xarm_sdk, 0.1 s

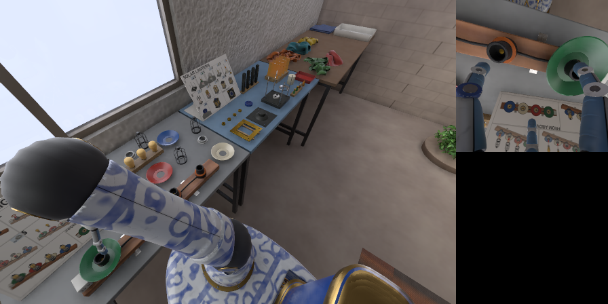R 451 171 940, 1 0 -100, 29 96 1, 142, tips 0 -82 147, 71 41 147, -71 41 146. Base. Camera -12 91 1601, 41 -51 -76, -78 -62 0
arm.set_servo_cartesian([450.5, 170.8, 940.5, 179.6, 0.7, 163.4])
arm.set_gripper_position(850)
arm.move_thumb(0.0, -82.5, 146.6)
arm.move_index(70.7, 40.5, 146.6)
arm.move_middle(-71.0, 40.9, 146.3)
base.move(0.0, 0.0, 0.0)

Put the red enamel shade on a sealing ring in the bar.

arm.set_servo_cartesian([477.6, 115.6, 940.2, 179.9, 1.1, 160.9])
arm.move_thumb(0.0, -82.0, 146.6)
arm.move_index(70.6, 40.5, 146.7)
arm.move_middle(-70.9, 41.0, 146.4)
base.move(-0.1, 0.1, 0.0)
